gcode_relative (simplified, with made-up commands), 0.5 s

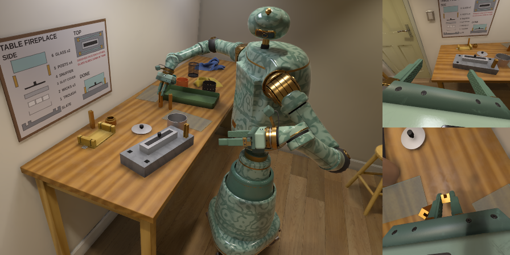R 502 -382 96, 33 37 -87, 74 -67 0, 18. L 328 450 302, 87 -42 -26, -49 -82 -29, 110. Base. Camera 572 1169 761, -15 -85 -50, -99 14 6

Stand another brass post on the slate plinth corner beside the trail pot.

T1 G91 G1 X-4.7 Y53.6 Z69.7 A-0.1 B0.1 C-0.7 S10.1
